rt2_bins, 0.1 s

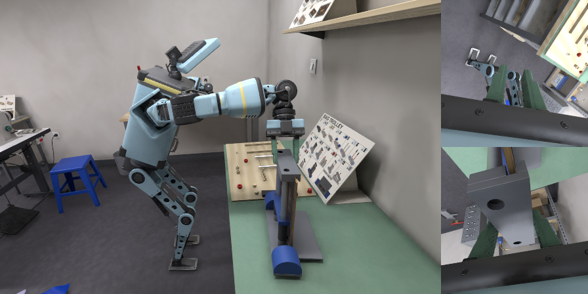R 525 -631 1074, -6 -50 -86, 99 -11 0, 51. L 292 457 934, 20 -55 -81, 29 -76 58, 23. Base. Camera 337 -1248 1403, -1 91 -40, 100 -2 -7

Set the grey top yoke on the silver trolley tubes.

0 128 128 127 128 128 128 161 128 128 128 128 128 128 201 128 128 128
